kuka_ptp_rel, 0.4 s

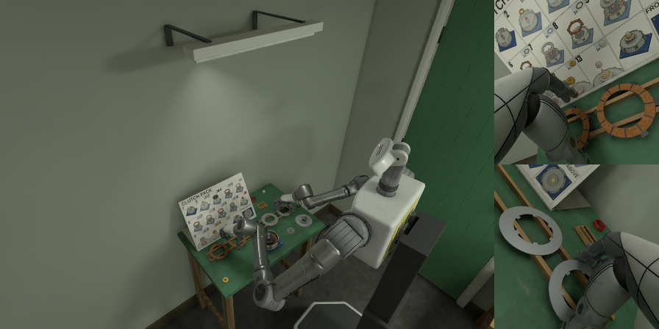R joints 26 36 -59 98 11 -55 53, 604 -148 15, 2 -1 -100, 96 29 2, 95, tips 10 -3 134, 25 107 136, 6 109 136, -12 107 131. L joints 19 36 -37 102 9 -71 50, 634 275 82, 2 6 -100, -100 -7 -2, 104, tips 9 10 133, 25 -111 135, 7 -113 136, -11 -44 71. Torso joints 903. Camera -149 935 1377, 56 -56 -61, -71 -70 -1

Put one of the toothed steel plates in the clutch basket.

R: PTP_REL {A1 -0.02, A2 0.09, A3 0.03, A4 0.23, A5 0.00, A6 -0.12, A7 0.03}
R: GRIP(80.7)
L: PTP_REL {A1 2.03, A2 1.20, A3 1.04, A4 -10.23, A5 3.26, A6 8.13, A7 -1.32}
